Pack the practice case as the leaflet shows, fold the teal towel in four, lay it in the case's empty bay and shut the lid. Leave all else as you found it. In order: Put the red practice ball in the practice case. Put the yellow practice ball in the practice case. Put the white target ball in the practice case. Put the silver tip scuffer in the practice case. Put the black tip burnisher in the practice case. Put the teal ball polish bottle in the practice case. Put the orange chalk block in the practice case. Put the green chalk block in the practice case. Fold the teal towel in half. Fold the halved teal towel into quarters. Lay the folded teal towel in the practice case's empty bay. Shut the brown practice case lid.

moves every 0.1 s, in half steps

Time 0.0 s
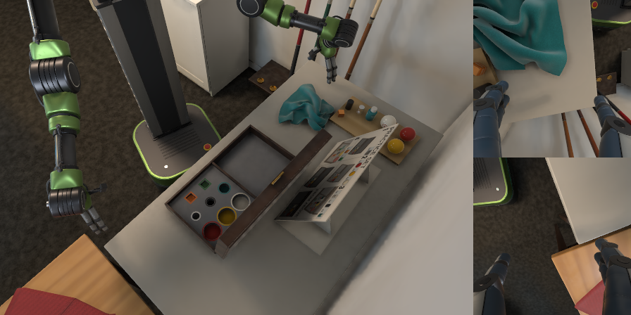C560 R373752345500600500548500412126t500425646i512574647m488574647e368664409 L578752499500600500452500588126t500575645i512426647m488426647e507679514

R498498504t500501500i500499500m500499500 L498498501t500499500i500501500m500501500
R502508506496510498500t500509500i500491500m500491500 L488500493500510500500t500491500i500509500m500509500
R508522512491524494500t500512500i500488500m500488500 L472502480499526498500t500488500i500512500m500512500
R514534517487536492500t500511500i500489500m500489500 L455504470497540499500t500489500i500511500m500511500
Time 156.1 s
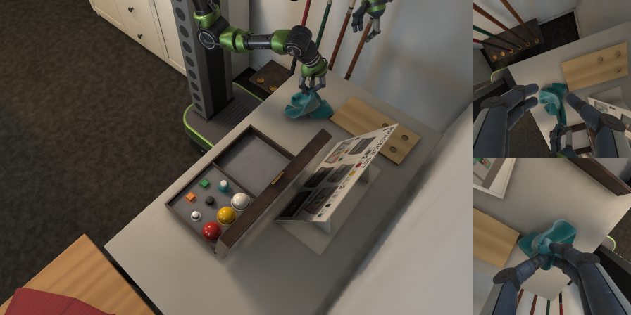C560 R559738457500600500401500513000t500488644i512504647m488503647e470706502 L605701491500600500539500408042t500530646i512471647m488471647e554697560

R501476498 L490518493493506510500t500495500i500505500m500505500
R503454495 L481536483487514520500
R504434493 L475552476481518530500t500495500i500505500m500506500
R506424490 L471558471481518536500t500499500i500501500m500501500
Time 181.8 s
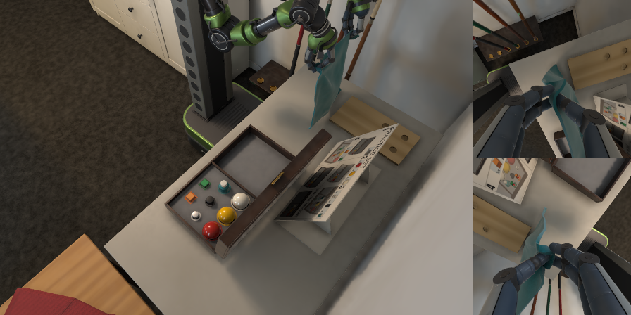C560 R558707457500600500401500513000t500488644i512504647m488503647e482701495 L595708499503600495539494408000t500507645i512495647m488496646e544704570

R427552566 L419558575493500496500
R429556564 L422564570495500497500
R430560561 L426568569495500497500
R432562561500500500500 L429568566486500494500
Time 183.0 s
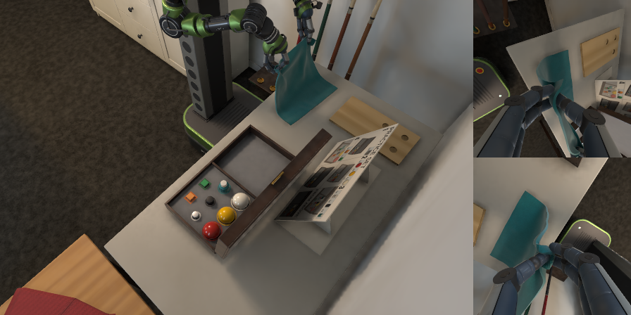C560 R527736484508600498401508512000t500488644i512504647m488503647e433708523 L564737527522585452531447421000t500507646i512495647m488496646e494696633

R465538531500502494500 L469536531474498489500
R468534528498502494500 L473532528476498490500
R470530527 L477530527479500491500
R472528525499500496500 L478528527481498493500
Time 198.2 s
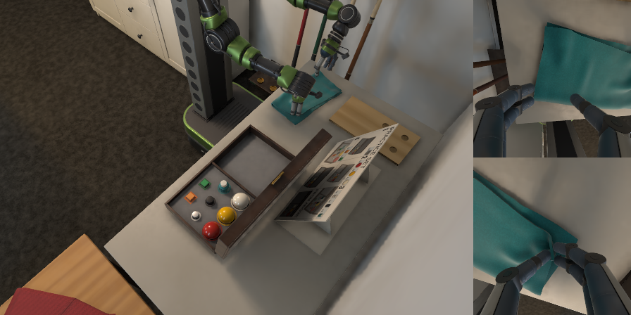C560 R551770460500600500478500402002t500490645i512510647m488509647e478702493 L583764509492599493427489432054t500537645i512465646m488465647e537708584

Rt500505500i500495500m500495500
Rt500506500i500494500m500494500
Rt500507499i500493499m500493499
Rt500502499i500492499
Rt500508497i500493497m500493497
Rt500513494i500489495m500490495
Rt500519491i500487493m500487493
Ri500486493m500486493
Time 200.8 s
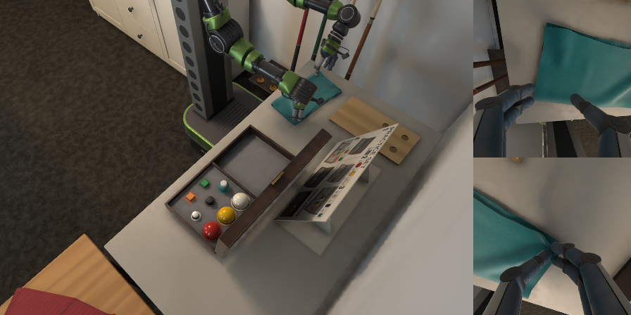C560 R551770451500600500478500402000t500492647i512507648m488505647e481700489 L583764509492599493427489432054t500537645i512465646m488465647e537708584

R499514475
R500514477
hold
R498506492
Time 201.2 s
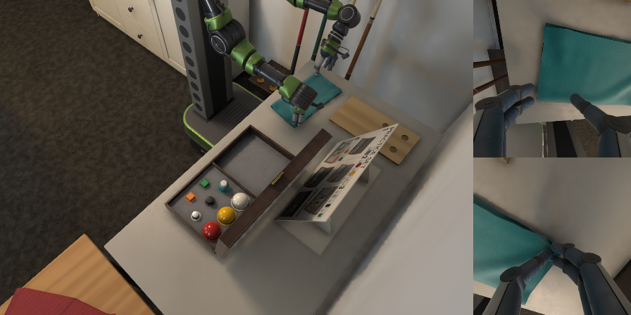C560 R551773448500600500479500402000t500492647i512507648m488505647e483698486 L583764509492599493427489432054t500537645i512465646m488465647e537708584

hold
hold
R498498501
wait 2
Rt500513493i500490495m500492495
Rt500499497i500502498m500504498
Rt500487498i500513498m500515499
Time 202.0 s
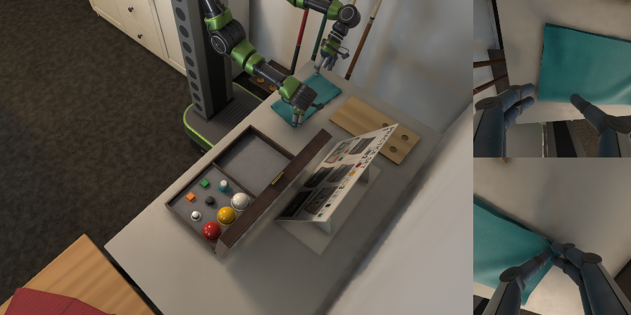C560 R551773448500600500478500402000t500492646i512508647m488506647e483698486 L583764509492599493427489432054t500537645i512465646m488465647e537708584

Rt500484499i500516499m500518500
Rt500485500i500515500m500516500
Rt500493500i500507500m500508500
Ri500502500
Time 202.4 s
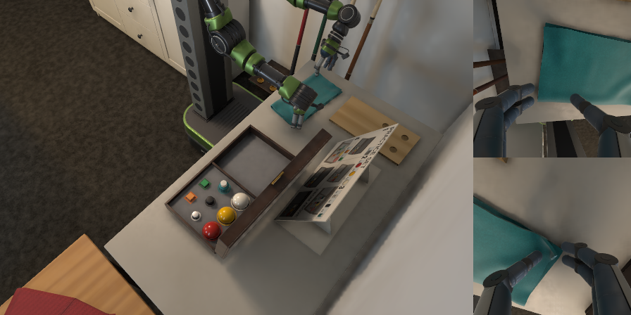C560 R551773448500600500478500402031t500476645i512523646m488523646e483698486 L583764509492599493427489432054t500537645i512465646m488465647e537708584

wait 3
R498498499
R498500492
R496500487
R496500485
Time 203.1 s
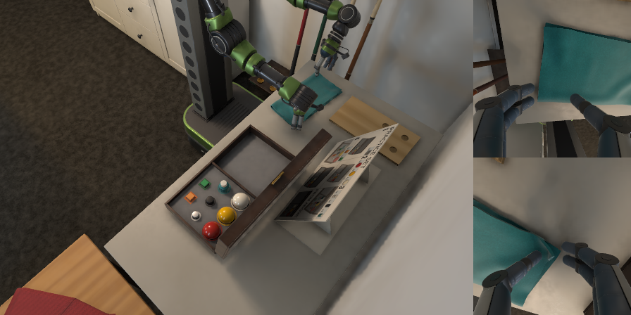C560 R551773446500600500478500402031t500476645i512523646m488523646e483698485 L583764509492599493427489432054t500537645i512465646m488465647e537708584

R492500479
R491498469
R489492460500502500500
R489482455500506500500
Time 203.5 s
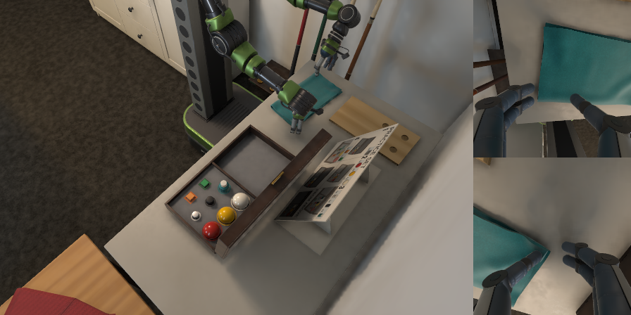C560 R550773441500600500478500402031t500476645i512523646m488523646e484696482 L583764509492599493427489432054t500537645i512465646m488465647e537708584

R489462461500516500500
R489440474500526500500
R481428491500536500500
R467426507500542500500
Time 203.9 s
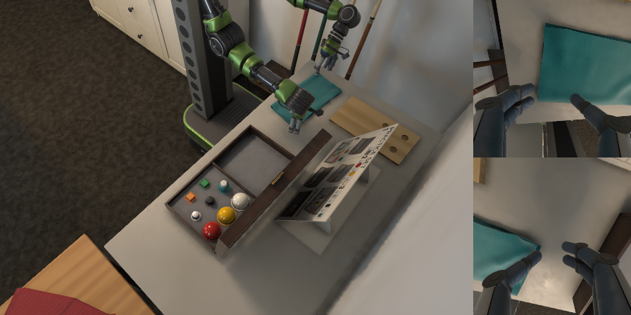C560 R548764437500600500464500407031t500476645i512523646m488523646e482697481 L583764509492599493427489432054t500537645i512465646m488465647e537708584

R448436523500546500500 L499498502
R431448534500546500500
R420456541500546500500
R415460545500546500500
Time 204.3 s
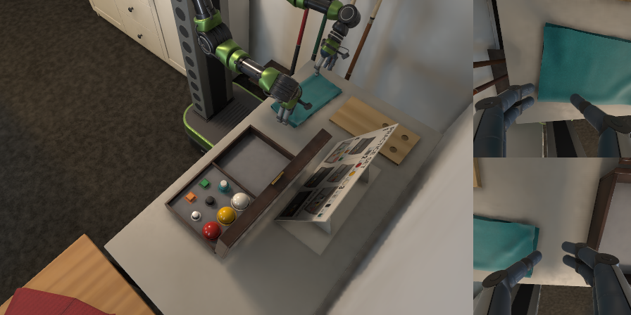C560 R537755442500600500442500419031t500476645i512523646m488523646e471704490 L583763509492599493427489432054t500537645i512465646m488465647e537708584

R418464542500544500500
R426468540500540500500
R448476529500528500500
R470486519
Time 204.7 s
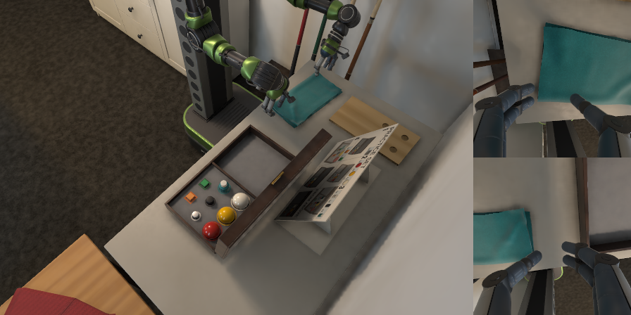C560 R526750447500600499426500432031t500476645i512523646m488523646e460708501 L583763509492599493427489432054t500537645i512465646m488465647e537708583

hold
hold
hold
hold
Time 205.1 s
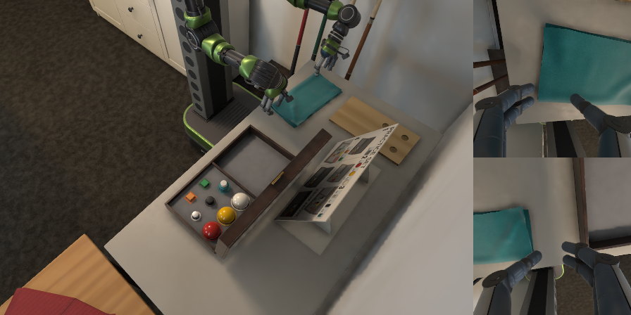C560 R526750448500600500426500433031t500476645i512523646m488523646e459708503 L584764509492599493427489432054t500537645i512465646m488465647e537708583

L509494481500502500500
R499498502500502500500 L519494464
R498500501 L522510459
L517534466500502500500
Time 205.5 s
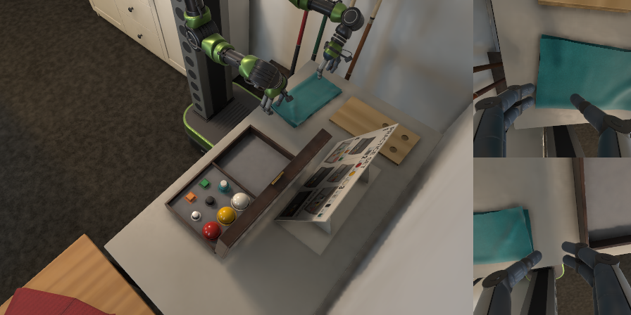C560 R526750448500600500425500434031t500476645i512523646m488523646e459708503 L586764504492599493426489433054t500537645i512465646m488465647e541707580

L509552481
R499498502 L504558493
L499552498
L499544502
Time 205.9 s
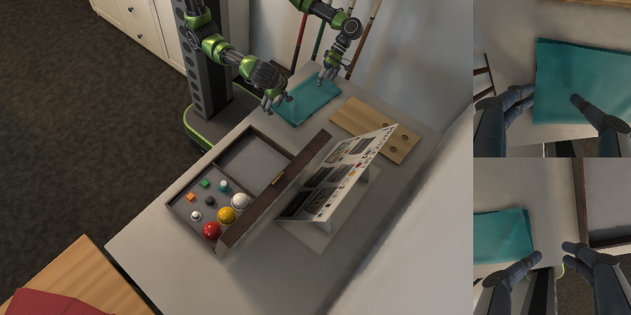C560 R526750448500600500425500434031t500476645i512523646m488523646e459708503 L587773502492599493426489434054t500537645i512465646m488465647e543705577

L499530502
hold
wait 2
L498502501m500499500
hold
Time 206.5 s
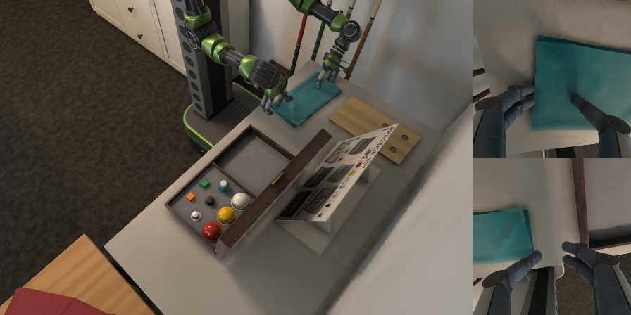C560 R526750448500600500425500434031t500476645i512523646m488523646e459708503 L587776502492599493426490433054t500537645i512465646m488466646e544705577

L498502499498500501500t500495500i500505500m500505500
L495502497
L493502498497500503500t500495500i500505500
L491502496497500503500t500495500i500505500m500504500
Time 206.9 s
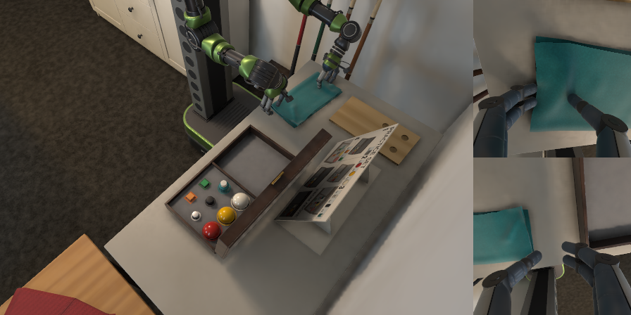C560 R526750448500600500425500434031t500476645i512523646m488523646e459708503 L587776501492599492426489434045t500532645i512470646m488470646e544705577

L491500496497500503500t500495500i500505500m500504500
L491500496497500503500t500495500i500505500m500504501
L491500496495500505500t500495500i500505500m500504501
L491502496495500505500t500495500i500505500m500504501
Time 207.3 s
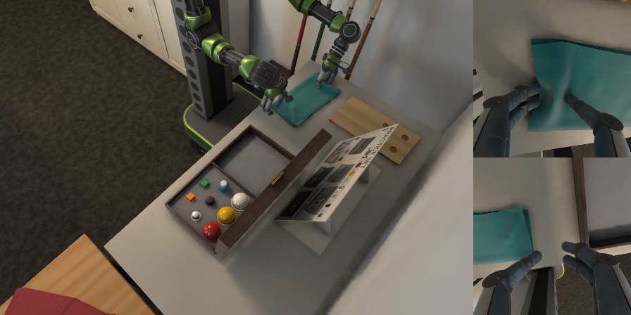C560 R526750448500600500425500434031t500476645i512523646m488523646e459708503 L586776500490599491426486434034t500526645i512475646m488475646e544705577

L493502496495500505500t500495500i500504500m500504500
L493502496495500505500t500495500i500504500m500504500
L493500496493500506500t500495500i500504500m500504500
L493500496493500506500t500495500i500504500m500504500
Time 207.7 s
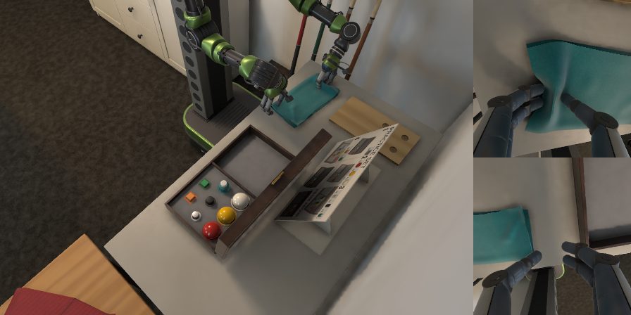C560 R526750448500600500425500434031t500476645i512523646m488523646e459708503 L585776499487598488427482434024t500521646i512480646m488480646e544705576

L493500498492500508500t500495500i500504500m500504501
L493500498492500508500t500495500i500504500m500503501
L493500498491500511500t500495500i500504500m500503501
L493502498489500513500t500494500i500505500m500504500
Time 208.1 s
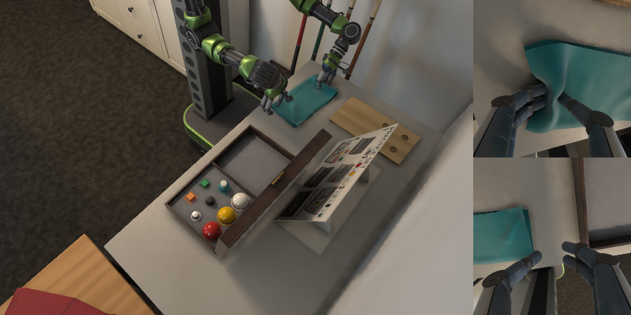C560 R526750448500600500425500434031t500476645i512523646m488523646e459708503 L584776499482597484428476435016t500516646i512483647m488484646e545705576

L493502498487500514500t500494500i500505500m500505500
L493502498487500514500t500494499i500505500m500505500
L493502498489500511500t500498499i500506500m500505500
L496502499i500506500m500505500
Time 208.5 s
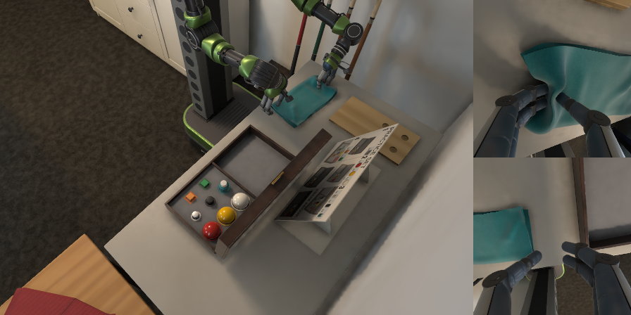C560 R526750448500600500425500434031t500476645i512523646m488523646e459708503 L583776498475594477430467437010t500515646i512487647m488487647e546705576

Li500506499m500505500
Li500507499m500506500
Li500507499m500506499
Lt500498499i500507499m500507499
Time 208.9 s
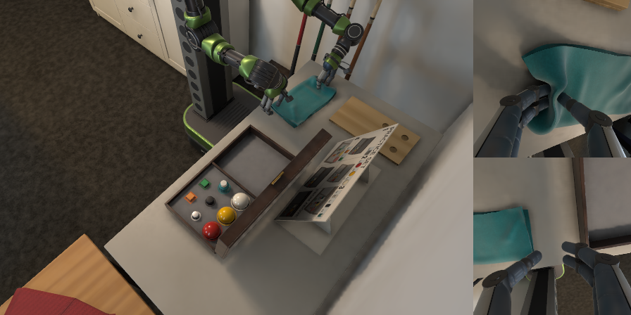C560 R526750448500600500425500434031t500476645i512523646m488523646e459708503 L583776498475594477430465437008t500516646i512490648m488491647e547705576

Li500507499m500507499
Li500508499m500507499
Lt500497499i500508499m500507499
Lt500494498i500505498m500504498
Lt500488496i500508496m500508496
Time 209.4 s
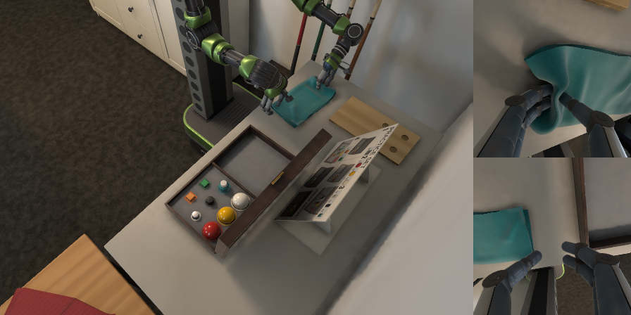C560 R526750448500600500425500434031t500476645i512523646m488523646e459708503 L583776498475594477430465437008t500519647i512494648m488494648e547704576

L491488496503500497500t500483493i500512493m500511494
L480468487507500494500t500483493m500512494
L468452476508500492500
L459444466509500489500
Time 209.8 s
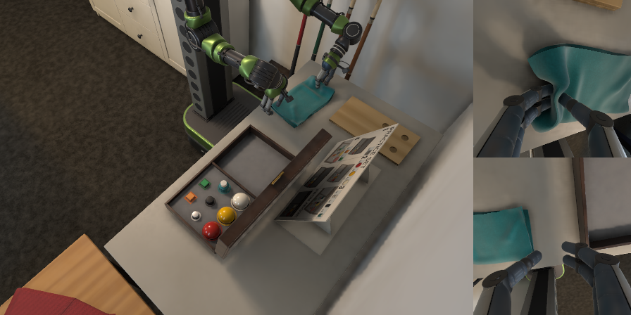C560 R526750448500600500425500434031t500476645i512523646m488523646e459708503 L581772496477595479429469436005t500516646i512494647m488494647e544705577

L450448456508500492500
L442456450
L437468445
L432476442
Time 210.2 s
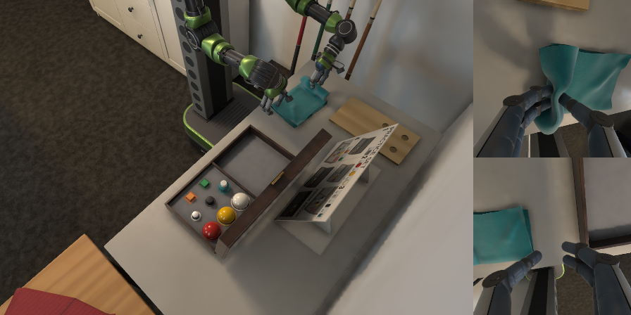C560 R526750448500600500425500434031t500476645i512523646m488523646e459708503 L572765489481597483428474435005t500516645i512494647m488494647e541706576

L432486442
L434494444
L437504445
L440512448
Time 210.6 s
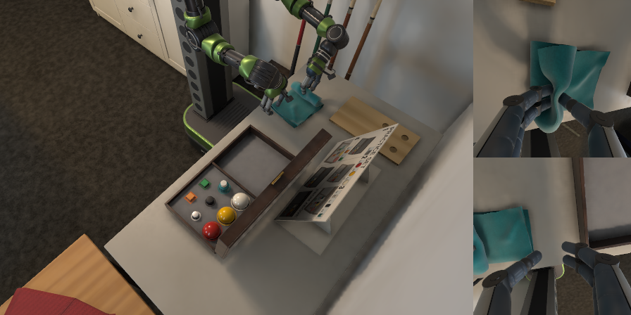C560 R526750448500600500425500434031t500476645i512523646m488523646e459708503 L562764479481597483428474435005t500516645i512494647m488494647e539705572

L443518452
L448524456
L454528463
L462532469
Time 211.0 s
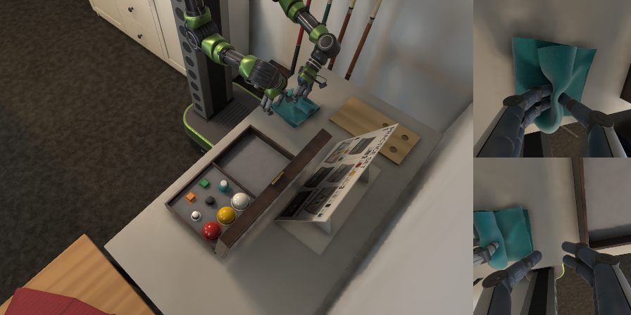C560 R526750448500600500425500434031t500476645i512523646m488523646e459708503 L553768472480597483428474435005t500516645i512494647m488494647e538704568

L471526477
hold
hold
hold
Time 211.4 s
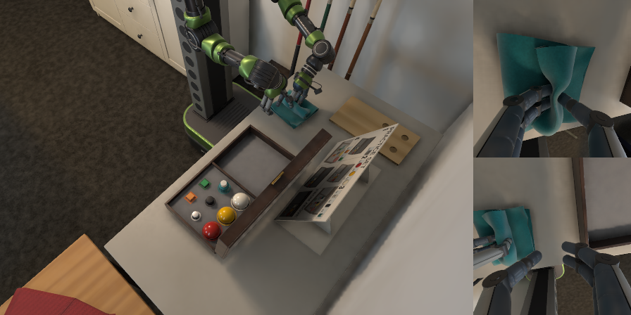C560 R526750448500600500425500434031t500476645i512523646m488523646e459708503 L550771468480597483428474435005t500516645i512494647m488494647e538704566

hold
Rt500496500i500504500m500504500 L498498501
Rt500488500i500512500m500512500 L496498499t500491496i500505497m500504497
L493496496t500508500i500485500m500485500
L493496496t500523500i500470499m500474500
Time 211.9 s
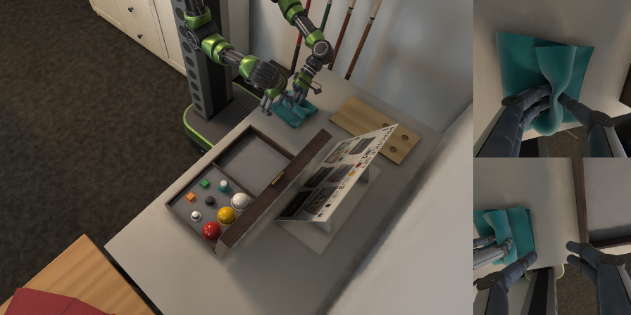C560 R526750448500600500425500434048t500467645i512532646m488532646e459708503 L549771468480597483428474435009t500517645i512491647m488491647e538704566

Rm500503500 L493494496t500526501m500468500
L493494496t500519500i500477499
L493494496t500508499i500485499m500485499
L493496496i500489499m500491499
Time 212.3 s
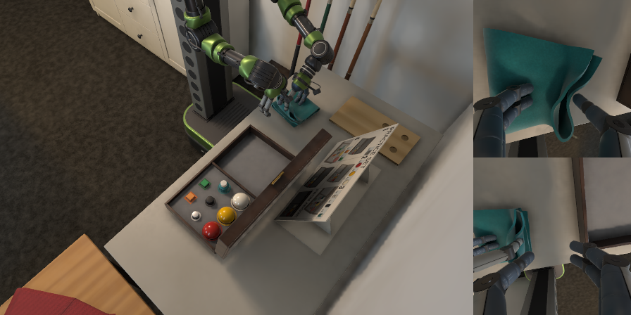C560 R525750448500600500425500434054t500464645i512535646m488535646e459708503 L548770467480597483428474435063t500542646i512462646m488462647e537703565

L493496496i500492499m500494499
L493496496i500495500
L495494497
L495494497t500497500i500502500m500502500
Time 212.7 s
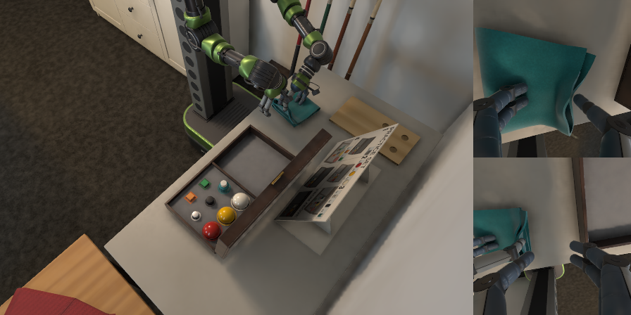C560 R526750448500600500425500434054t500464645i512535646m488535646e459708503 L547770466480597483428474435069t500542645i512455646m488456646e537703565

L493494496t500493500i500507501m500507501
L493496496t500488499i500511500m500511500
L493494496t500489499i500511500m500510500
L493492496m500508499
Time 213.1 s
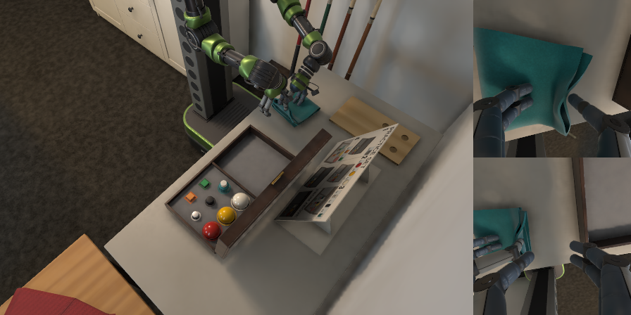C560 R526750448500600500425500434054t500464645i512535646m488535646e459708503 L546769465480597483428474435050t500532644i512464646m488465646e537703565

L490474493t500496500i500506500m500505500
L487454491t500512501i500493500m500492500
L488436493m500491501
L494428500t500511501
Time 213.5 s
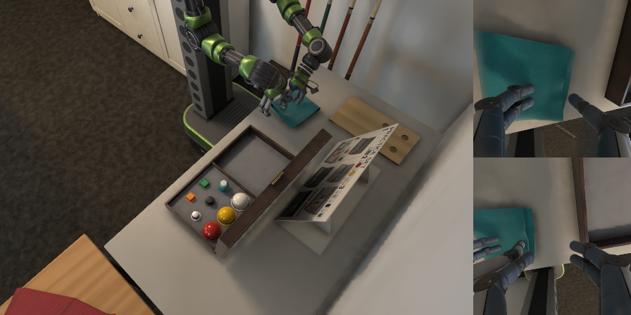C560 R525750447500600500425500434052t500466645i512535646m488535646e459708503 L545764464481597483428474435055t500535645i512463646m488463646e536703565

Rt500498501 L512422513503494497500t500507500
Rt500494501 L530418531505488495500t500508500
Rt500492502 L548426559510482491500t500509500
R504508507499500502500t500493501 L557440586512480490500t500510499
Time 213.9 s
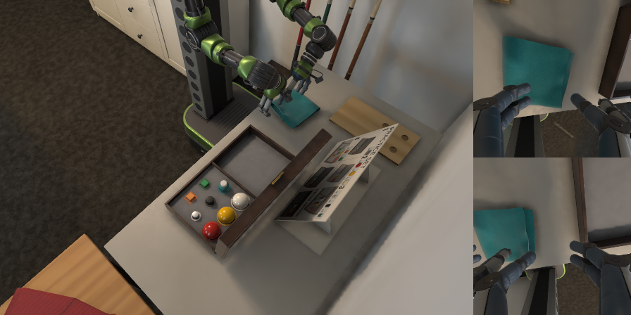C560 R525750447502600501425502434053t500465645i512535646m488535646e459708503 L549752468483597484431477431063t500540646i512460646m488460647e536705568

R518510518502498499500 L563462613513478488500t500505499
R531516529507498494500t500501500 L565476627513478488500t500499500
R544522539511498489500 L563484636515476487500t500497500
R552526544512500484500 L562488638516476489500
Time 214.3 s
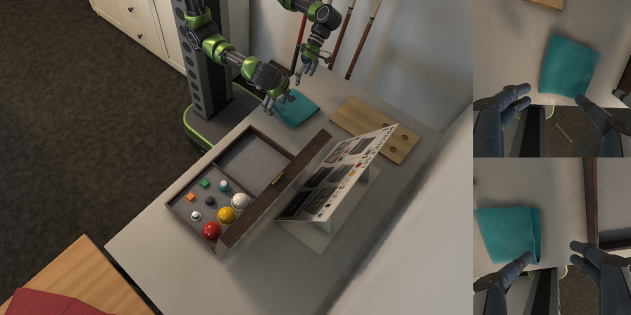C560 R529752451503600503426505433055t500463646i512535646m488535646e459708503 L559747486491599489439486422067t500543645i512459646m488460647e533708581

R555526547514500484500 L562490638516476489500t500498500
R553526547514500484500 L559490635516476489500
R550526544514500484500 L552492618514480490500
R544524539513500486500 L542494598512482492500
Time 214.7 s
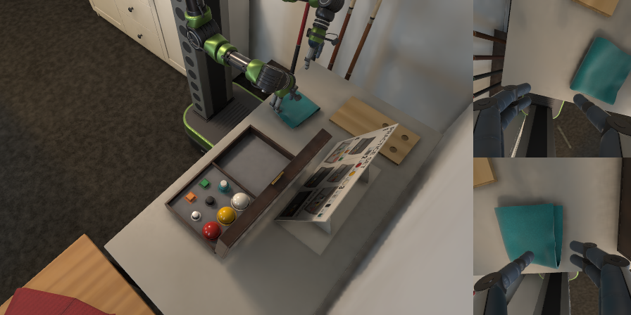C560 R538757458512599511427516434055t500463646i512535646m488535646e460708503 L569745507498600496449495414065t500542645i512459646m488460647e527709592

R533516528509500489500 L526496563
L514498534
hold
hold
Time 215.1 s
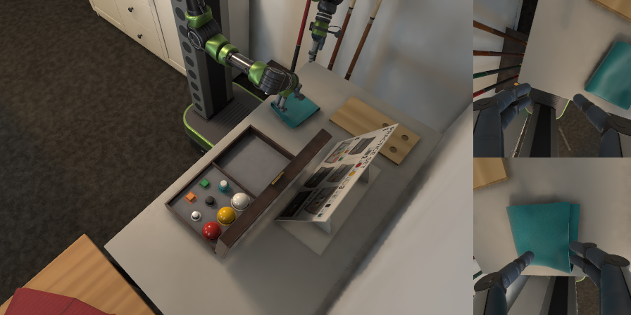C560 R543759462516597515428522435055t500463646i512535646m488535646e460708503 L572745515499600499454499411065t500542645i512459646m488460647e525709594

hold
hold
R493522498498502501500
R490546494498504501500
R486568494498506501500
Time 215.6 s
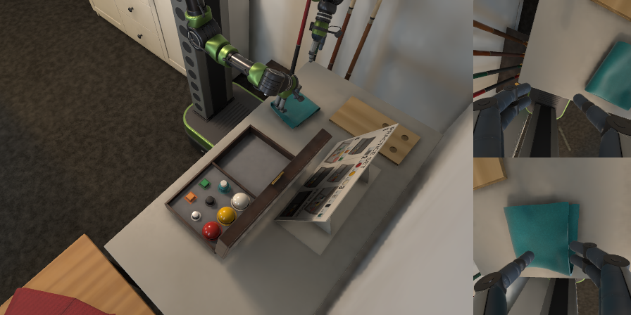C560 R542762461516598515427522435055t500463646i512535646m488535646e460708504 L573745515500600500454499411065t500542645i512459646m488460647e525709594

R485572492499508498500
R488566495
R493554498 L499498502
R496536499
